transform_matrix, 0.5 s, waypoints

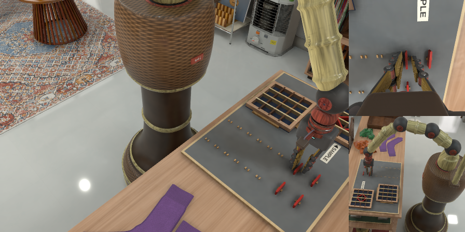R 712 -18 42, 0 -1 -100, 100 9 0, 22. Base. Camera 918 -680 843, -55 44 -71, 63 78 0
matrix: -0.089 0.996 -0.003 0.712 0.996 0.089 -0.013 -0.018 -0.012 -0.004 -1.000 0.042; gripper: 0.022
base: 0.000 0.000 0.000

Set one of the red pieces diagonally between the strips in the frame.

matrix: -0.078 0.997 0.001 0.711 0.997 0.078 -0.011 -0.018 -0.011 0.000 -1.000 0.041; gripper: 0.000
base: 0.000 0.001 0.000
